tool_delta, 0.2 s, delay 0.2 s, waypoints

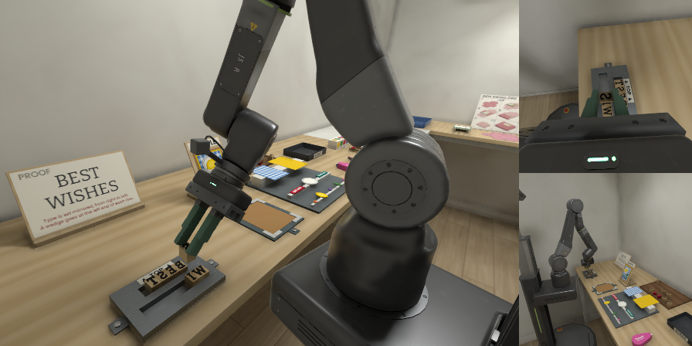R -110 280 373, -47 74 -47, -74 -4 67, 24. Base. Camera 380, 2 37 93, 100 -4 0

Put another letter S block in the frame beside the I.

R481498544508496499494 B500500500
